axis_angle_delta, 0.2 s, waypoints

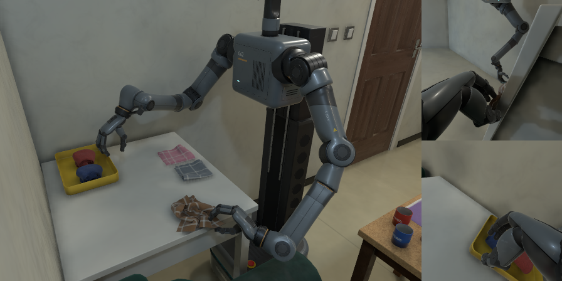R 653 -150 907, 0 10 -99, 100 5 1, 42, tips 17 18 123, 26 76 125, 6 76 125, -15 76 121. L 453 282 791, 65 -64 -41, 1 54 -84, 28, tips 17 -23 124, 25 -67 125, 6 -68 125, -14 -68 121. Base. Camera 861 925 1477, -46 -76 -46, -86 51 0

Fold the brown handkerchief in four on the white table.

right position: 0.0 0.0 0.0; gripper: 4.2; thumb: 0.0 -0.1 0.0; index: 0.0 0.0 0.0; middle: 0.0 0.0 0.0; ring: 0.0 0.0 0.0
left position: 0.0 0.1 0.1; gripper: 1.9; thumb: 0.0 -0.5 0.0; index: -0.1 0.6 0.0; middle: 0.0 0.5 0.0; ring: 0.0 0.6 0.0
base: 0.0 0.0 0.0
